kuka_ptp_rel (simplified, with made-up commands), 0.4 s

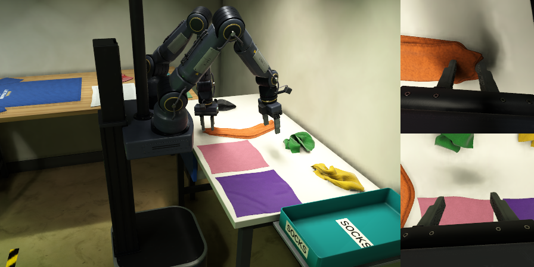R joints 6 31 5 109 -40 33 23, 481 -231 942, 21 2 -98, 9 -100 0, 79. L joints -55 62 -34 134 -69 -15 -19, 294 71 822, 8 -5 -100, -85 51 -10, 37. Torso joints 565. Base. Camera -187 -1434 1568, 25 86 -44, 96 -28 1

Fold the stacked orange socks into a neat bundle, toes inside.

R: PTP_REL {A1 0.07, A2 0.00, A3 0.03, A4 -0.02, A5 0.04, A6 0.00, A7 -0.09}
L: PTP_REL {A1 -1.43, A2 2.79, A3 -1.23, A4 -0.29, A5 3.67, A6 -2.31, A7 -2.20}
